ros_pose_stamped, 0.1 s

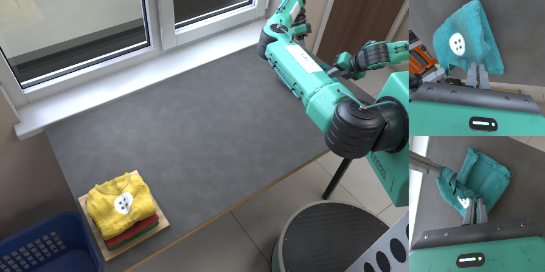R 547 18 96, 56 25 -79, -32 -81 -49, 4. L 685 82 97, -49 -23 -84, 86 -28 -43, 4. Base. Camera -366 686 921, 63 -12 -77, -16 -99 2
right_pose: {position: {x: 0.5466, y: 0.0176, z: 0.0959}, orientation: {x: -0.918, y: 0.228, z: -0.253, w: 0.201}}
right_gripper: {position: 0.0045}
left_pose: {position: {x: 0.6854, y: 0.0817, z: 0.0971}, orientation: {x: -0.751, y: -0.596, z: 0.276, w: 0.067}}
left_gripper: {position: 0.0040}
base: {forward: 0.0000, left: 0.0000, turn_left: 0.000}

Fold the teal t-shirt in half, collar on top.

right_pose: {position: {x: 0.5518, y: 0.0037, z: 0.0861}, orientation: {x: -0.903, y: 0.288, z: -0.235, w: 0.214}}
right_gripper: {position: 0.0065}
left_pose: {position: {x: 0.6920, y: 0.0682, z: 0.0872}, orientation: {x: -0.713, y: -0.647, z: 0.259, w: 0.081}}
left_gripper: {position: 0.0058}
base: {forward: 0.0000, left: 0.0002, turn_left: 0.000}
